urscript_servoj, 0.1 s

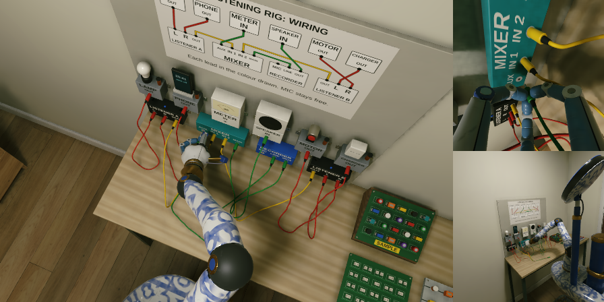R joints 28 39 55 117 40 -28 142, 647 176 110, 78 27 -56, -62 24 -75, 7, tips 0 -10 131, 12 5 133, -11 4 133. Torso joints 461. Base. Camera 199 -93 1282, 35 13 -93, 38 -92 1
servoj([0.4946, 0.6831, 0.9648, 2.0402, 0.6978, -0.4896, 2.4836])
rq_move(242)
set_thumb([0.000, -0.010, 0.131])
set_index([0.012, 0.005, 0.133])
set_middle([-0.011, 0.004, 0.133])
set_torso([0.461])
set_base([0.000, 0.000, 0.0000])

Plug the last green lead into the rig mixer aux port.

servoj([0.4949, 0.6881, 0.9655, 2.0410, 0.6915, -0.4954, 2.4854])
rq_move(255)
set_thumb([0.000, -0.007, 0.130])
set_index([0.003, 0.002, 0.128])
set_middle([-0.003, 0.002, 0.128])
